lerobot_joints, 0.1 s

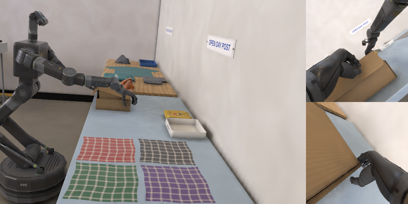R joints 74 17 -62 31 85 -41 -31, 746 -181 62, 18 10 -98, 84 49 21, 50, tips 15 15 125, 21 79 125, 4 79 125, -13 80 122, -28 82 109. L joints 42 19 -75 117 -36 -69 72, 472 -63 138, 73 -24 -64, -61 20 -76, 4, tips 15 -37 125, 21 -56 126, 4 -57 126, -13 -57 122, -28 -59 109. Torso joints 279. Base. Camera 666 -2190 674, 12 95 -28, 99 -10 10
{"right_j1.pos": 74.0, "right_j2.pos": 17.3, "right_j3.pos": -61.6, "right_j4.pos": 31.4, "right_j5.pos": 84.5, "right_j6.pos": -40.5, "right_j7.pos": -31.0, "right_grip.pos": 52, "right_thumb_x.pos": 15.1, "right_thumb_y.pos": 14.7, "right_thumb_z.pos": 124.5, "right_index_x.pos": 21.1, "right_index_y.pos": 79.3, "right_index_z.pos": 125.0, "right_middle_x.pos": 4.0, "right_middle_y.pos": 79.2, "right_middle_z.pos": 125.1, "right_ring_x.pos": -12.7, "right_ring_y.pos": 79.8, "right_ring_z.pos": 121.6, "right_little_x.pos": -27.8, "right_little_y.pos": 81.8, "right_little_z.pos": 109.4, "left_j1.pos": 42.5, "left_j2.pos": 18.9, "left_j3.pos": -74.9, "left_j4.pos": 117.2, "left_j5.pos": -35.7, "left_j6.pos": -69.1, "left_j7.pos": 72.4, "left_grip.pos": 4, "left_thumb_x.pos": 14.6, "left_thumb_y.pos": -37.5, "left_thumb_z.pos": 124.8, "left_index_x.pos": 21.2, "left_index_y.pos": -56.0, "left_index_z.pos": 125.5, "left_middle_x.pos": 4.2, "left_middle_y.pos": -57.1, "left_middle_z.pos": 125.6, "left_ring_x.pos": -12.7, "left_ring_y.pos": -57.1, "left_ring_z.pos": 121.8, "left_little_x.pos": -27.5, "left_little_y.pos": -58.7, "left_little_z.pos": 109.2, "t1.pos": 279.4, "forward.pos": 0.0, "left.pos": 0.0, "turn_left.pos": 0.0}

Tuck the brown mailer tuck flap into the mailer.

{"right_j1.pos": 74.0, "right_j2.pos": 17.3, "right_j3.pos": -61.6, "right_j4.pos": 31.4, "right_j5.pos": 84.5, "right_j6.pos": -40.5, "right_j7.pos": -31.0, "right_grip.pos": 52, "right_thumb_x.pos": 15.2, "right_thumb_y.pos": 14.7, "right_thumb_z.pos": 124.5, "right_index_x.pos": 21.1, "right_index_y.pos": 79.3, "right_index_z.pos": 125.0, "right_middle_x.pos": 4.0, "right_middle_y.pos": 79.0, "right_middle_z.pos": 125.1, "right_ring_x.pos": -12.6, "right_ring_y.pos": 79.3, "right_ring_z.pos": 121.5, "right_little_x.pos": -27.0, "right_little_y.pos": 81.8, "right_little_z.pos": 109.4, "left_j1.pos": 44.0, "left_j2.pos": 17.0, "left_j3.pos": -74.5, "left_j4.pos": 117.1, "left_j5.pos": -33.2, "left_j6.pos": -68.8, "left_j7.pos": 70.3, "left_grip.pos": 4, "left_thumb_x.pos": 14.5, "left_thumb_y.pos": -37.6, "left_thumb_z.pos": 124.8, "left_index_x.pos": 21.1, "left_index_y.pos": -55.6, "left_index_z.pos": 125.2, "left_middle_x.pos": 4.2, "left_middle_y.pos": -56.9, "left_middle_z.pos": 126.0, "left_ring_x.pos": -12.7, "left_ring_y.pos": -57.5, "left_ring_z.pos": 121.8, "left_little_x.pos": -27.4, "left_little_y.pos": -59.5, "left_little_z.pos": 109.2, "t1.pos": 279.5, "forward.pos": -0.2, "left.pos": 0.1, "turn_left.pos": 0.0}
